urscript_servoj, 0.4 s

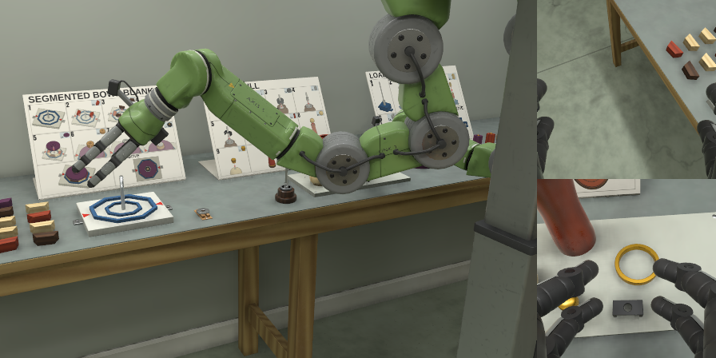R joints -6 -35 59 76 0 -61 128, 578 -202 59, 75 -15 -64, -19 -98 0, 44, tips 18 -30 147, 18 30 147, -18 30 147, -18 -30 147. L joints 53 -24 82 69 27 -95 120, 406 636 256, 43 61 -67, 82 -58 0, 126, tips 18 74 147, 18 -74 147, -18 -74 147, -18 74 147. Torso joints 706. Base. Camera -634 949 603, 78 -52 -34, -55 -83 2
servoj([-0.1043, -0.6182, 1.0368, 1.3269, 0.0000, -1.0711, 2.2313]) # right
rq_move(166) # right
set_thumb([0.018, -0.030, 0.147]) # right
set_index([0.018, 0.030, 0.147]) # right
set_middle([-0.018, 0.030, 0.147]) # right
set_ring([-0.018, -0.030, 0.147]) # right
servoj([0.9170, -0.4190, 1.4382, 1.2030, 0.4659, -1.6548, 2.1005]) # left
rq_move(0) # left
set_thumb([0.018, 0.074, 0.147]) # left
set_index([0.018, -0.074, 0.147]) # left
set_middle([-0.018, -0.074, 0.147]) # left
set_ring([-0.018, 0.074, 0.147]) # left
set_torso([0.706])
set_base([0.000, 0.000, 0.0000])

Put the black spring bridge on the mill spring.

servoj([-0.1071, -0.5778, 0.9841, 1.2691, -0.0521, -0.9941, 2.2491]) # right
rq_move(165) # right
set_middle([-0.018, 0.029, 0.147]) # right
set_ring([-0.018, -0.029, 0.146]) # right
servoj([0.9175, -0.4207, 1.4383, 1.2039, 0.4653, -1.6532, 2.0999]) # left
